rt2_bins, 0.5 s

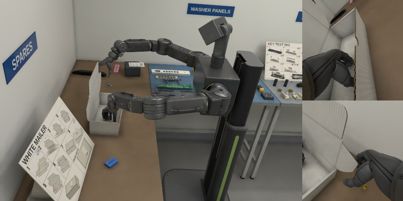R 643 -219 970, -2 34 -94, 97 24 6, 45, tips 12 11 105, 17 68 105, 4 68 105, -11 68 102, -23 70 92. L 567 24 818, -5 9 -100, -49 87 10, 44, tips 13 -11 104, 18 -67 105, 3 -68 105, -11 -68 102, -23 -71 91. Base. Camera 437 1279 1709, -5 -86 -51, -100 1 8

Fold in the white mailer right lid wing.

0 87 152 122 128 110 122 114 128 128 128 129 128 129 128 128 128 128 128 128 128 128 128 128 128 128 128 128 128 111 128 128 128 127 127 129 128 128 128 128 128 128 128 128 128 128 128 128
